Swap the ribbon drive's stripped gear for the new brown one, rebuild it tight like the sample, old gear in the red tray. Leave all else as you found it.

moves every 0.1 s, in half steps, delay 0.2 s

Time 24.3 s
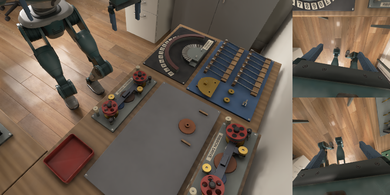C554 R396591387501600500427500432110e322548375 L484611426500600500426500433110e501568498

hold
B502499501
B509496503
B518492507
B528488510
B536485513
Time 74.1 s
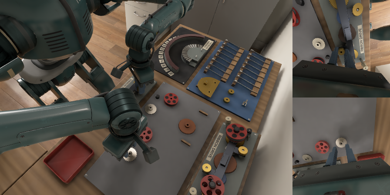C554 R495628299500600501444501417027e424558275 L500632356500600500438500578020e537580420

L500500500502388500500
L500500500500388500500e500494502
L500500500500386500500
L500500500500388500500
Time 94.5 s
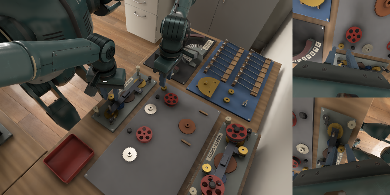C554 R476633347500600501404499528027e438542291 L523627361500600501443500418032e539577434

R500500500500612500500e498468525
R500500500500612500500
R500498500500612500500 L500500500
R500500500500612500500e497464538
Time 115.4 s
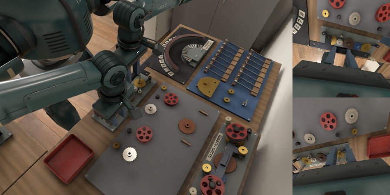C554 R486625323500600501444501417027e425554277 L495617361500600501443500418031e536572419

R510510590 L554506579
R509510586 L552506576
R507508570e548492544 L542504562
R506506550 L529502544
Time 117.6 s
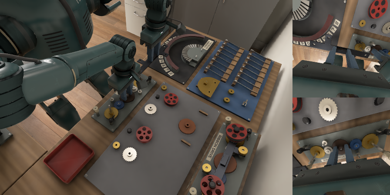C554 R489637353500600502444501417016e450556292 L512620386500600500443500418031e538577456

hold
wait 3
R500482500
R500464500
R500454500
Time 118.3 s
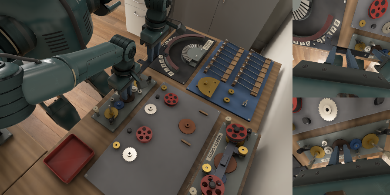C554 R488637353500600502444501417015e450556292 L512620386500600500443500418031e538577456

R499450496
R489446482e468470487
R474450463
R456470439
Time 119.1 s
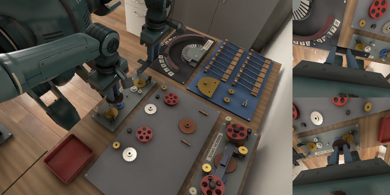C554 R477621335500600502444501417015e428551279 L512620386500600500443500418031e538577456

R440504414e394524462
R440504416500500502500e391532469
R440504416e392536479
R442504415
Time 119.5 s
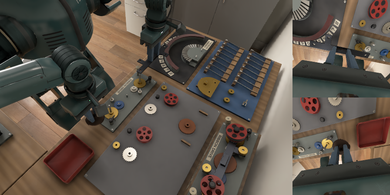C554 R466622319500600501444501417015e410555272 L512620386500600500443500418031e537576456

R443506417
R452526431
R467546450
R483544473
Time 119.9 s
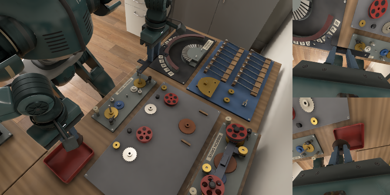C554 R452625299500600502443501418015e383566269 L512620386500600500443500418031e537576456

R494528491500498500500
R500514500
hold
hold
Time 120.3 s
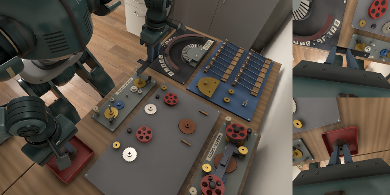C554 R450632296499600501444501417015e379570269 L512620386500600500443500418031e537576456

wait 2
R500518500
R500536500
R499536502
R499524502
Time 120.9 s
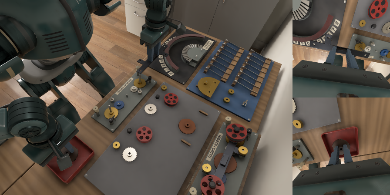C554 R450633296500600501444501417015e380571269 L512620386500600500443500418031e537576456

R500512500
R500504500
Re500494500
hold
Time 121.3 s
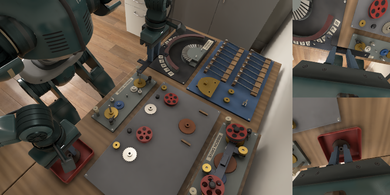C554 R450638296500600501444501417015e380572269 L512620386500600500443500418031e537576456

hold
R500500500
hold
hold
hold
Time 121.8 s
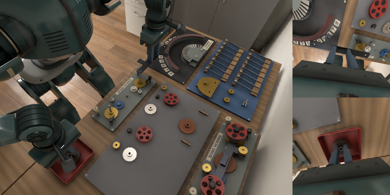C554 R450638296500600501444501417015e380571269 L512620386500600500443500418031e537576456

R500500500500500500512
hold
hold
hold
hold
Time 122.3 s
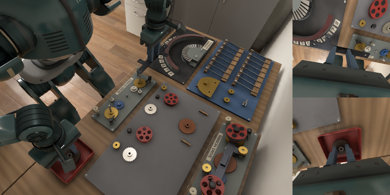C554 R450638296500600501444501417027e381571269 L512620386500600500443500418031e537576456

R509484502
R520464505
R548464513
R577478520
R595488528
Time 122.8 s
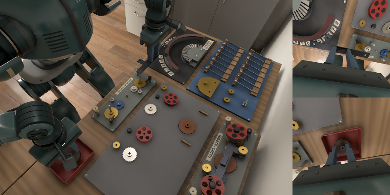C554 R453634297500600501444501417027e386568268 L512620386500600500443500418031e538576456

R598492530e612468510 L500498500
R600492529498502499500
R599492527
R597492528
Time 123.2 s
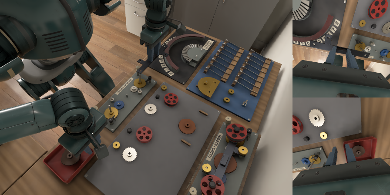C554 R474631303499600502444501417027e410561270 L512620386500600501443500418031e538576456

R597492528
R600494529
R600492529e588498546
R599492527e585500551
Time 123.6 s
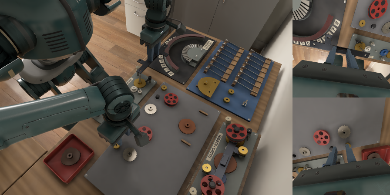C554 R492630309499600501444501417027e426560275 L512620386500600501443500418031e538576456

R599492527e582506556
R597492528
R600492529
R599492527
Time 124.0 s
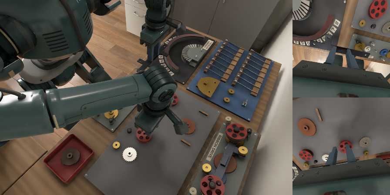C554 R516628316499600502444501417027e449562290 L512620386500600501443500418031e537576456

R597494528498500499500
R573510519
R542528510
R519526502
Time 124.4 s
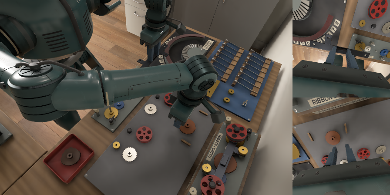C554 R537627323499600502444501417027e465568308 L512620386500600501443500418031e537576456

hold
hold
R500500498
hold
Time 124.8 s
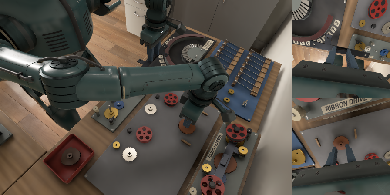C554 R541631324499600501444501417027e467570310 L512620386500600500443500418031e537576456

hold
hold
R500516500
R500530500
R500532500
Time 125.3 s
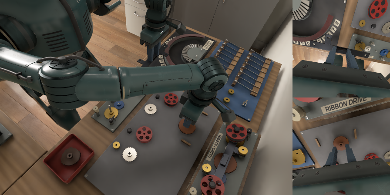C554 R541632324500600501443501418027e467571310 L512620386500600500443500418031e538576456

R500522500
R500514502
hold
R500500500
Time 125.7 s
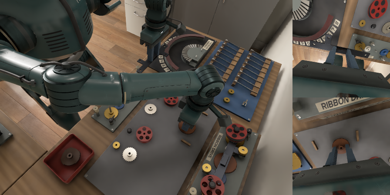C554 R541637324499600501443501418027e467573310 L512620386500600500443500418031e538576456

R500498498500498498473
hold
R500500500500500500500
hold
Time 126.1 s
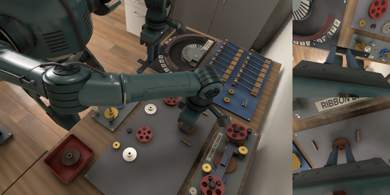C554 R541638324500600501444501417016e467573309 L512620386500600500443500418031e538576456

hold
hold
R500490500
R496478501
R482460511
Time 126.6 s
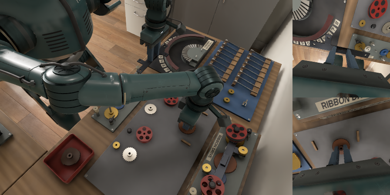C554 R541637324500600501444501417015e467573310 L512620386500600500443500418031e538576456

R462452522
R440466533
R422486542e457458451
R414496546
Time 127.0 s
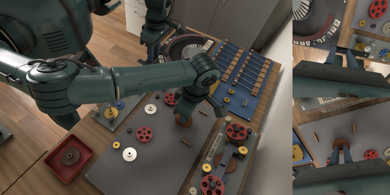C554 R535629327500600501444501417015e464568306 L512620386500600500443500418031e538576456

R413498548
R413498548
R413498548
R415498548502500501500
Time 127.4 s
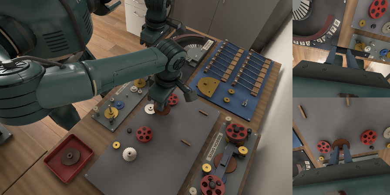C554 R515628338501600500444501417015e453559295 L512620386500600500443500418031e537576456

R415498550e476476487
R417500547e483474496
R424506543
R447520529
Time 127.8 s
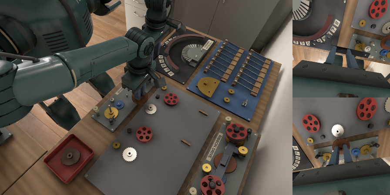C554 R496627348500600501444501417015e448554292 L512620386500600500443500418031e538576456

R473530515
R491522506
hold
R500500500
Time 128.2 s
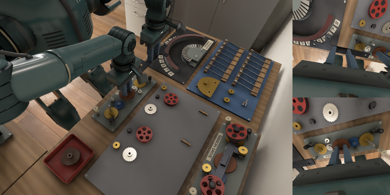C554 R489631353500600501444501417015e448554292 L512620386500600500443500418031e537576456

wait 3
R500500500
hold
hold
R500502500
R500504500
R500506502
R500508502
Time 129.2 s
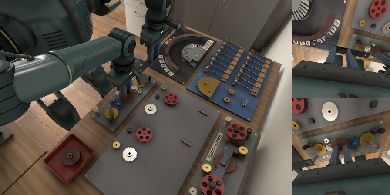C554 R489632353500600501444501417015e448554292 L512620386500600500443500418031e537576456

R500510500
R500512500
R500512500
R500512500
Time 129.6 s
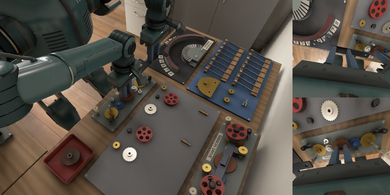C554 R489634353500600501444501417015e449556292 L512620386500600500443500418031e537576456

R500512500
R500512500
R502508500
hold
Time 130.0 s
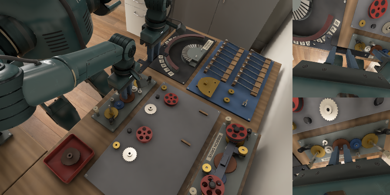C554 R489636353500600501444501417015e450557292 L512620386500600500443500418031e537576456

R500500500
hold
hold
hold
hold
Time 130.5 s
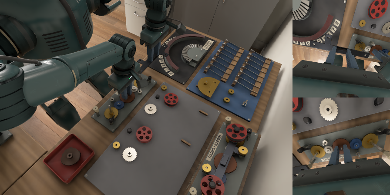C554 R489636353500600501444501417015e450557292 L512620386500600500443500418031e538576456

hold
R502500500500500500512
hold
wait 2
R498498500
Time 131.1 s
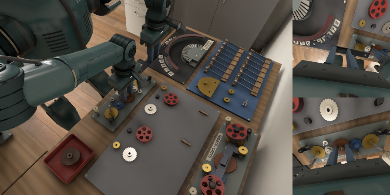C554 R489636353500600501444501417027e450557292 L512620386500600500443500418031e538576456

R498488500
R499472496 L498498499
R499458480 L487500482
R496450460500500500505 L474500461
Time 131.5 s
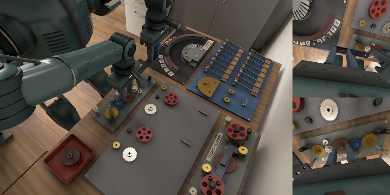C554 R489635353500600501444501417027e449556292 L512620386500600500443500418031e538576456

R494464434 L458500438
R492486416 L448500424
R489500406 L445502417
R489502406e436510458 L443502417
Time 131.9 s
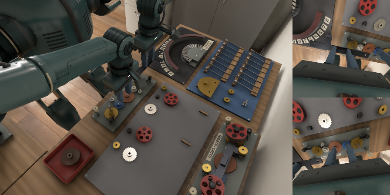C554 R488626342500600501444501417032e442554286 L505620376500600501443500418031e539575445

R490500408e440508465 L444502421
R492498407e441512469 L446502423
R490502408500500502500e444516473 L456504437
R491506414e451516477 L471508456
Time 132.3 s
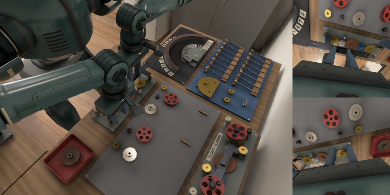C554 R486626322500600501444501417032e428556277 L493620359500600501443501418031e537574422

R493518440 L487506479
R497532470 L496502493
R500524490 L500500500
hold
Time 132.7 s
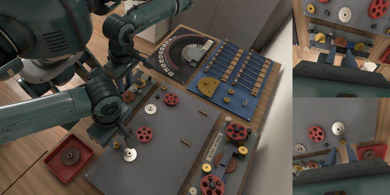C554 R484630305499600502444501417032e418561272 L488622351500600501443500418031e534574409

R500500500
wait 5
L500502502
L499506502
L498508500
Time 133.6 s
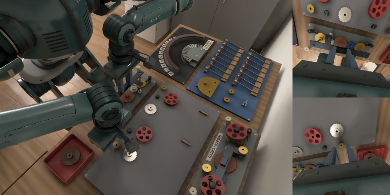C554 R484631305500600501444501417032e418561272 L488622351500600501443500418031e534574410

L500508500
L500510500
L500510500
L500510500
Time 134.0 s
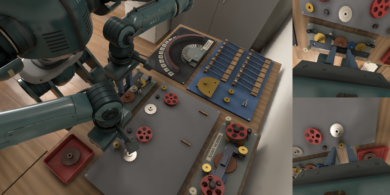C554 R484631305500600501444501417032e418561272 L488624351500600501443500418031e534575410

L500510500
L500510500
L500510500
L500510500
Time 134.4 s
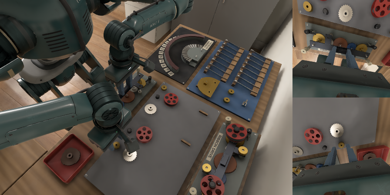C554 R484631305500600501444501417032e418561272 L488626351500600500443500418031e534576410

L500510500
L500508500
L500508500
L500510500
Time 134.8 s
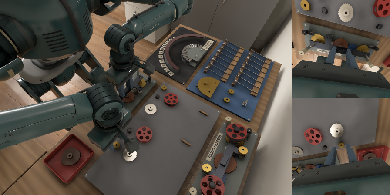C554 R484631305500600501444501417032e418561272 L488629351500600501443500418031e534577410

L498510500
L498510500
L500510500e500500500
L500510502e500496502
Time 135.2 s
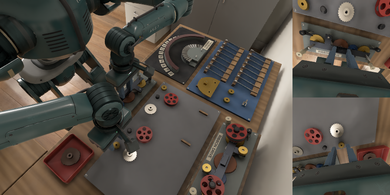C554 R484631305500600501444501417032e418561272 L487631351500600500443500418031e534579410

L500508502
hold
hold
hold
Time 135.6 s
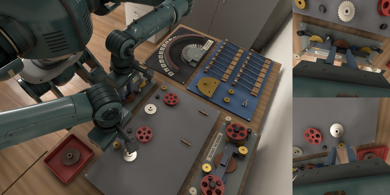C554 R484631305500600501444501417032e418561272 L488633351500600500443500418031e534578410

R500516500 L500502500500500500513
R500532500
R500534498
R500524498
R500512500
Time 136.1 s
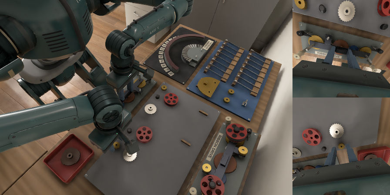C554 R484636305499600501444501417032e419564271 L488633351500600500443500418045e534579410

hold
hold
R498500500500500500468
hold
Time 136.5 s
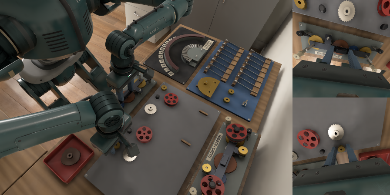C554 R484638305500600501444501417032e419564271 L488633351500600500443500418044e534579410

R500500500
hold
hold
hold
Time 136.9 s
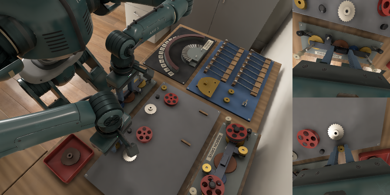C554 R484638305500600501444501417020e419564271 L488633351500600500443500418044e534579410

R500486500 L500480500
R500470502 L502460501
R497450519 L522450507
R492440543e503464512 L547452513500500500488
R488452569e514462515 L567474521
